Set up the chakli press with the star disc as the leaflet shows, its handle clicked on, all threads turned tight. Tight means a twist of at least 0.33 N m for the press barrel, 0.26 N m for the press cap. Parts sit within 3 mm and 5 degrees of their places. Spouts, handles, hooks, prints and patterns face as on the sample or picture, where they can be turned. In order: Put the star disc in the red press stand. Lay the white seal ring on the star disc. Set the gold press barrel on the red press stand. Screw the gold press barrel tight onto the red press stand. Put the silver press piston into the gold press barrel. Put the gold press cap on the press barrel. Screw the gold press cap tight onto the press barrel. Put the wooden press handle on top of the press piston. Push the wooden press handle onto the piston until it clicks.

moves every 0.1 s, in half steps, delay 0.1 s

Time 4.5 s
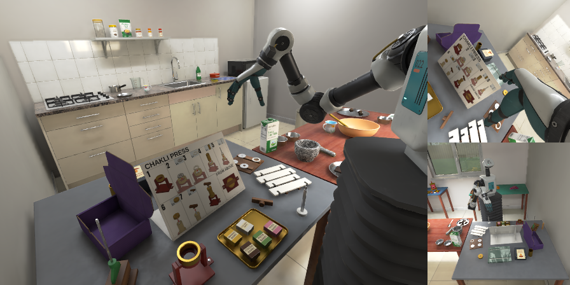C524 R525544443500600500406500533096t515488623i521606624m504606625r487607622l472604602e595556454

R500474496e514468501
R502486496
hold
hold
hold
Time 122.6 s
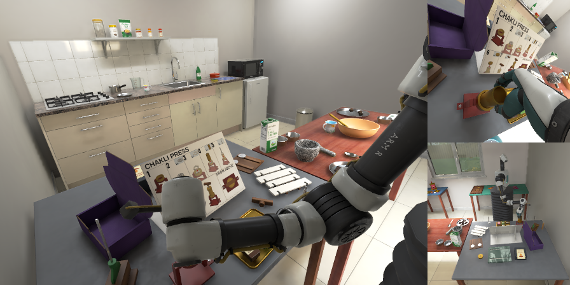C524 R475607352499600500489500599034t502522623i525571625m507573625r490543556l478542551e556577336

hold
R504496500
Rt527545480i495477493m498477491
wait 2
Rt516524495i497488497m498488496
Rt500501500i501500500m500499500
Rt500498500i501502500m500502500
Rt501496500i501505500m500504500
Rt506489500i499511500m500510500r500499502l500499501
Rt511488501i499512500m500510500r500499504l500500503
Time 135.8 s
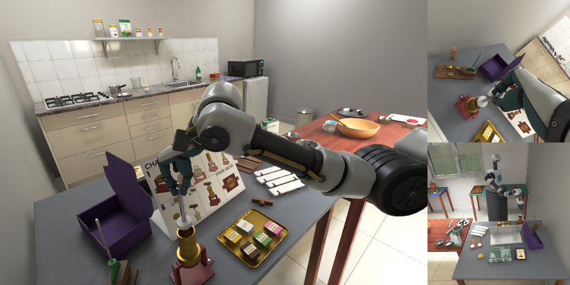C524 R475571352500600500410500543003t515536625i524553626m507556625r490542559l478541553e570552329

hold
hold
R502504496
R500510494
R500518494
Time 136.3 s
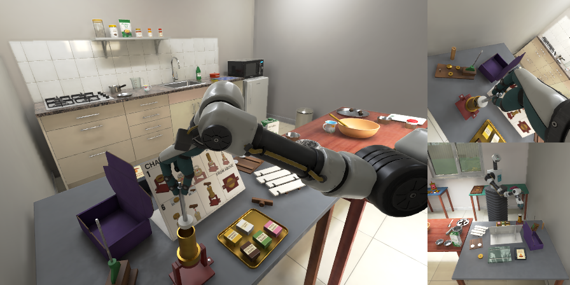C524 R476571352500600500410500543003t515536625i524553626m507556625r490542559l478541553e570552329

R500518494
R502518496
R502514496
R502510498
R502508498
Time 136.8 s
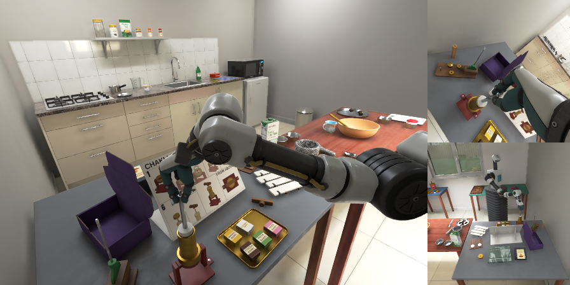C524 R475576351500600500410500543003t515536625i524553626m507556625r490542559l478541553e572554328

hold
hold
hold
R504508498
R504522500498500500500
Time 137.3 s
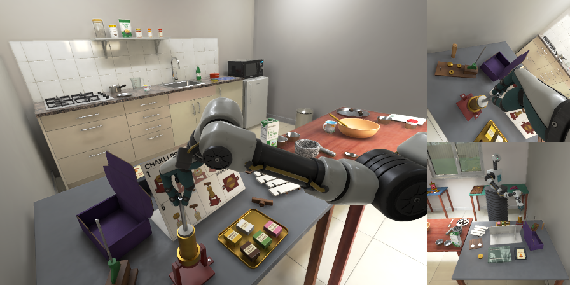C524 R475578351500600500410500543003t515536625i524553626m507556625r490542559l478541553e572554328

R504540502
R502548502496500502500
R504560500
R504564500
R504550498
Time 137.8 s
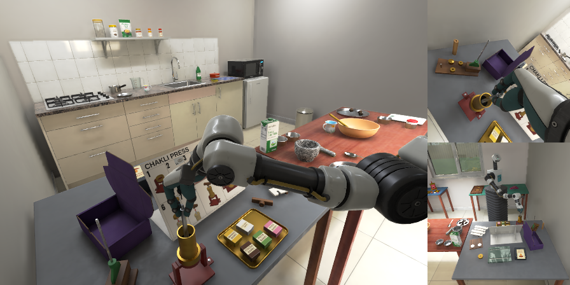C524 R475588352499600498410500543003t515536625i524553626m507556625r490542559l478541553e575557329

R502530498
R502512498
hold
hold
Rt501506498i500498499m500497499
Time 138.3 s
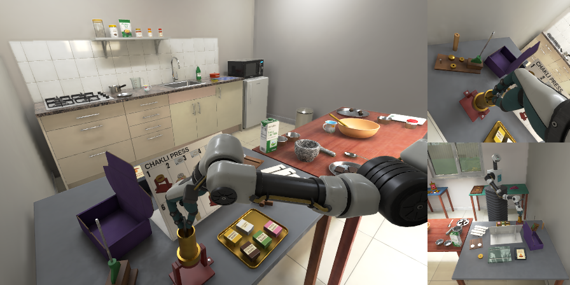C524 R476596352499600498410500543003t515536625i524553626m507556625r490542559l478541553e576559330

Rt500502500i500499500m500499500
Rt500499500i500501500m500501500
Rt500497500i500503500m500503500
Rt500495500i500506500m500505500
Rt500483499i500523500m500518499r500499503l500500502
Rt500474499i499526499m500528499r500498503l500500503
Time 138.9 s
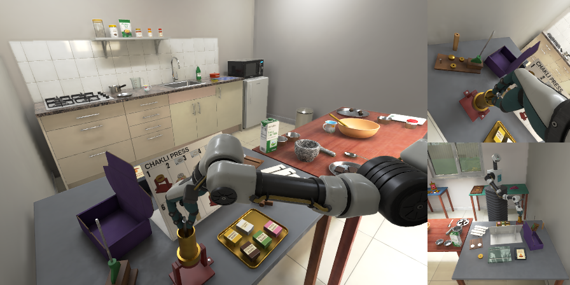C524 R476596352499600498410500543009t516533625i524556626m507558625r490542559l478541553e576559330

Rt500475500i499527499m500525500r501498504l501498505
Ri499517499m500516500r500499503l501498503
Rt500494500i500509500r500500502l501499503
Rr500500502
Rr500500502
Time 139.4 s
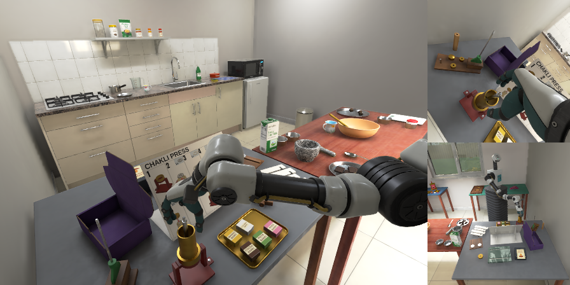C524 R476596352499600498410500543067t515505625i523588625m507588625r490539563l479539558e576559330

Rl500500501
R502490498r500501501
R502482498r500501501
R502456498
R504434506
R520434535500506500500
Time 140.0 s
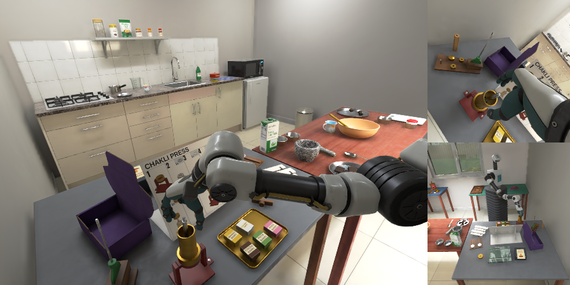C524 R476593352499600498410500543068t515506624i523589626m507588625r490540566l479539560e576559330

R538456568502514500500
R553474593502518500500
R558482603500520500500
R558482607500520500500
R558482607500522500500
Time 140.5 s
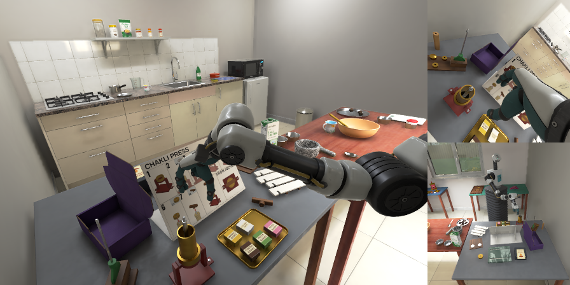C524 R484583368499600498415500552068t515506624i523589626m507588625r490540566l479539560e579562339

R558484607502522498500
R558484605502520498500
R558482605502520500500
R558482607500520500500
R558482605500520500500
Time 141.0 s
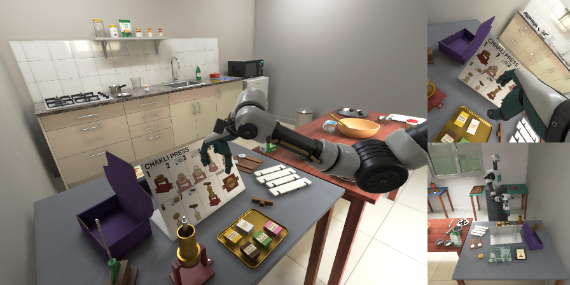C524 R498580395499600499425500566068t515506624i523589626m507588625r490540566l479539560e588564359

R556482605500520500500
R558482607502522500500
R558482605502522498500
R558484605500520498500
R558482607500520500500
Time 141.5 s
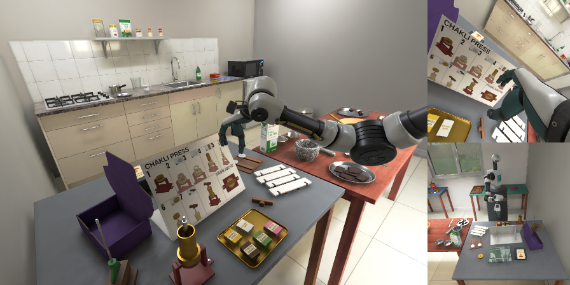C524 R512577422499600499438500579068t515506624i523589626m507588625r490540566l479539560e599559380

R558482607502520500500
R558482605502522500500
R558482605500522500500
R558482605500520500500
R554482599502518500500
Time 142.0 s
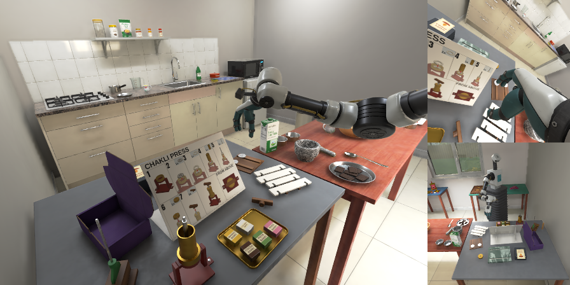C524 R526574448500600499453500588068t515506624i523589626m507588625r490540566l479539560e611548397

R547484587502518500500
R536488564502514500500
R524490541502508500500
R513494517
R506494506500502500500
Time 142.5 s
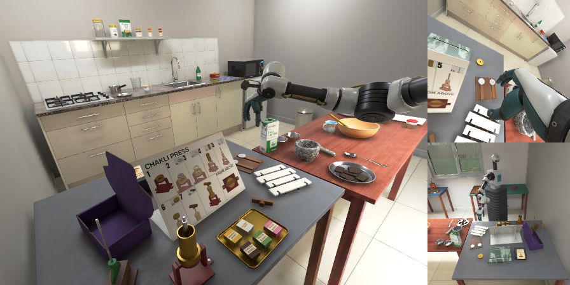C524 R536571468500600500464500593068t515506624i523589626m507588625r490540566l479539560e614539404

hold
hold
hold
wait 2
R500496494
hold
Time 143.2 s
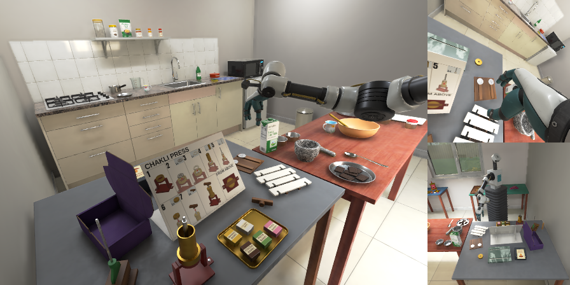C524 R537571469500600500465500594068t515506624i523589626m507588625r490540566l479539560e614539404

hold
hold
hold
B500496502
B501489507
B503480513
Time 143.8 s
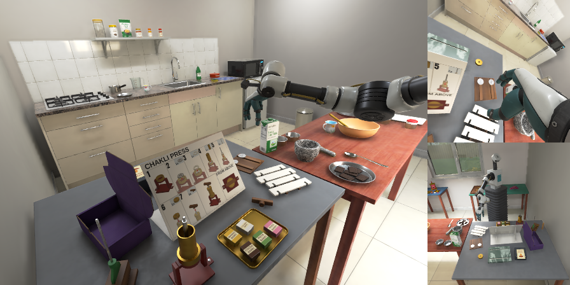C524 R536571468500600500465500594068t515506624i523589626m507588625r490540566l479539560e614539404

B504472517
B505465521
B506460524
B507455527
R500496496 B508453529
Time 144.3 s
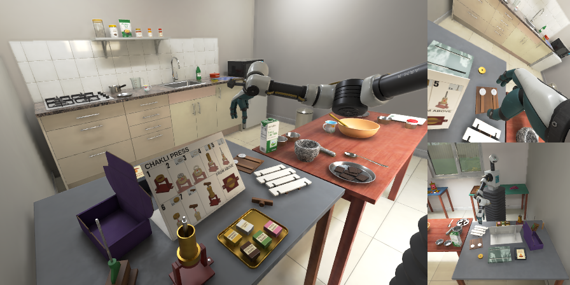C524 R521571479499600499458500591068t515506624i523589626m507588625r490540566l479539560e604539418

B508451531
B508452530
B507452530
B507454528
B506459526
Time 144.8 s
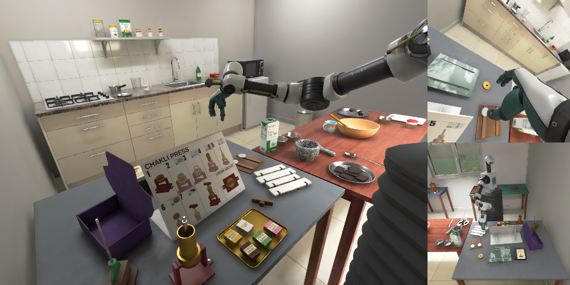C524 R496571490500600500448500586068t515506624i523589626m507588625r490540566l479539560e587539439

B505464522
B504471518
B503478513
B502486509
hold
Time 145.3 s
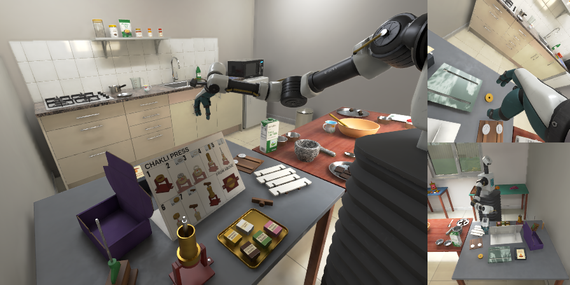C524 R481571496500600500442500582068t515506624i523589626m507588625r490540566l479539560e573539453

hold
hold
hold
hold
hold
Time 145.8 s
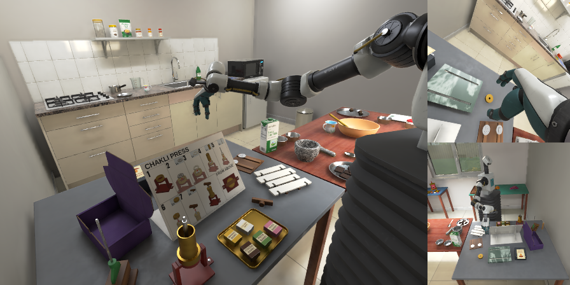C524 R481571496500600500442500582068t515506624i523589626m507588625r490540566l479539560e572539454

hold
hold
hold
hold
hold
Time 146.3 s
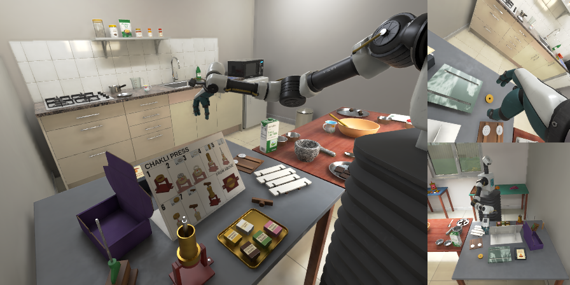C524 R480571496500600500442500582068t515506624i523589626m507588625r490540566l479539560e572539454

hold
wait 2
Re496506500
hold
Re496512502
R502492498e494512504
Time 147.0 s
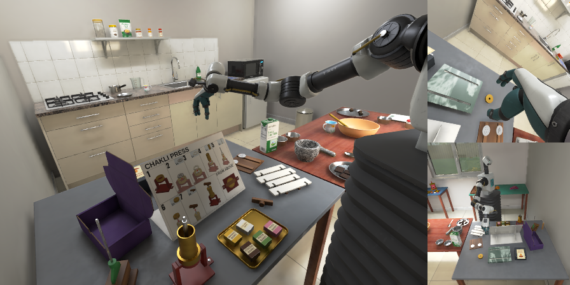C524 R480571496500600500442500582068t515506624i523589626m507588625r490540566l479539560e572540454

Re494516504
Re494516504
Re494516504
Re492520504
Re492522506
